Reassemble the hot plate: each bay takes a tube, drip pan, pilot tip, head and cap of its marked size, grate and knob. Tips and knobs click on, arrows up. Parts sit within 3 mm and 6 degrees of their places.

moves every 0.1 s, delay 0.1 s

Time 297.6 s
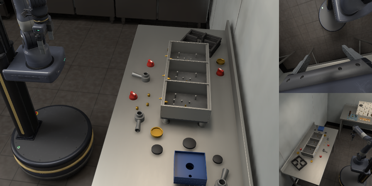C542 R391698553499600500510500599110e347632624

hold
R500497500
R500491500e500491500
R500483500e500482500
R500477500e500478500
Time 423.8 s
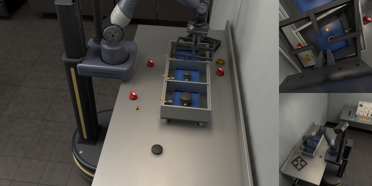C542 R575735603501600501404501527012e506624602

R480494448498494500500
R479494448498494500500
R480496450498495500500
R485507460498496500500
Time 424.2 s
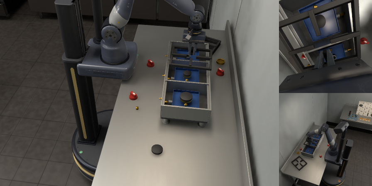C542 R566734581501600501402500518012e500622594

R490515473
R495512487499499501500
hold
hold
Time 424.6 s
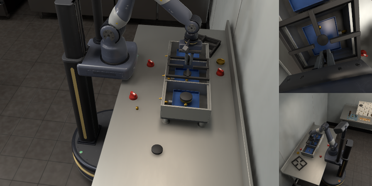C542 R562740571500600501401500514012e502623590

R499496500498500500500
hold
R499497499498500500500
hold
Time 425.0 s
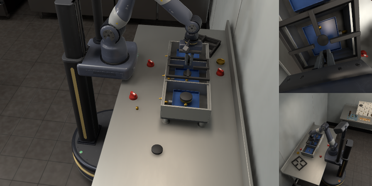C542 R562740571500600500401500514012e503623590

R499496500
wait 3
R499497500
hold
hold
R499496500
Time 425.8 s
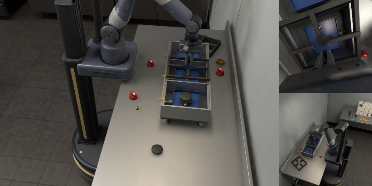C542 R562740571500600500401500514012e503623590

hold
R499499500498500500500
R498504500
R497507500
R498508500
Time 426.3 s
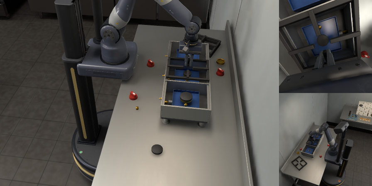C542 R562743572500600499401500514012e504624590

R499505500
R499500500
hold
hold
R499502500500500500512
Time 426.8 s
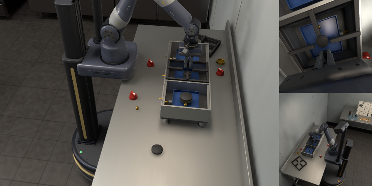C542 R562744572500600499401500514012e505625590

hold
hold
hold
hold
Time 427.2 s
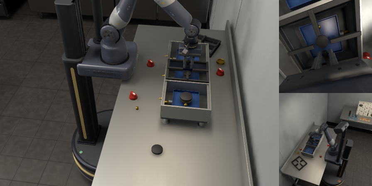C542 R562745572500600499401500514024e506625590

hold
R498480499500501500500
R494462496500502500500
R482462488500507500500
R471473479500513500506
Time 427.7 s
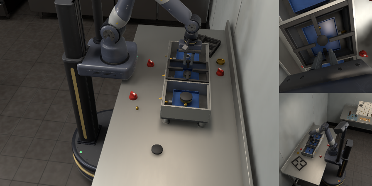C542 R561737571500600499401500516024e500622591

R463486474500517500500
R460496472500518500500
R458500470500518500500
R459500470500518501500
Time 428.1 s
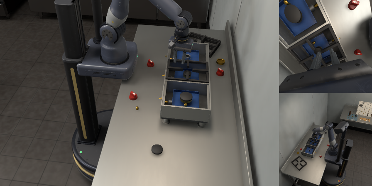C542 R546730560500600499408500538030e487618591

R460501471500518501500
R460502471500518500500
R459507471500518500500
R458513470500518501500
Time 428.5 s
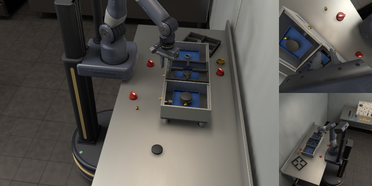C542 R525730546500600500424500565030e478616589

R462520472499517501500
R463527473499517501500
R467533476500515500500
R469538478500514500500
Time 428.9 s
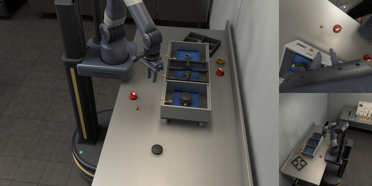C542 R508740534500600500443500582030e479618579

R471540479499512501500
R474541481499511501500
R481540486500509500500
R488535492500505500500
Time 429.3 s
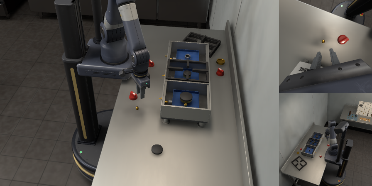C542 R497756527500600500458500591030e481624565

R495520497499502501500
R498507499
R500500500
hold
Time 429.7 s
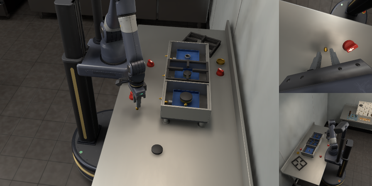C542 R494766524499600500462500593030e483629555

hold
hold
hold
R501500501
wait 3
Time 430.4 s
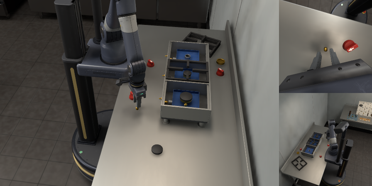C542 R495766524499600500462500593030e483629556

R500507501
R500515501
R500518500
R500516500
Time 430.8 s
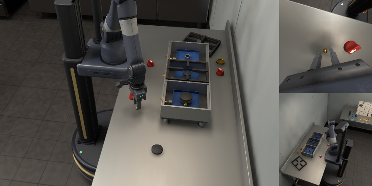C542 R495771525499600500462500593030e485632551

R500510501
hold
hold
R500499500500500499470
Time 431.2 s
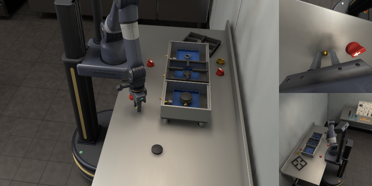C542 R495774525499600500462500593030e486634549

hold
hold
hold
hold
hold
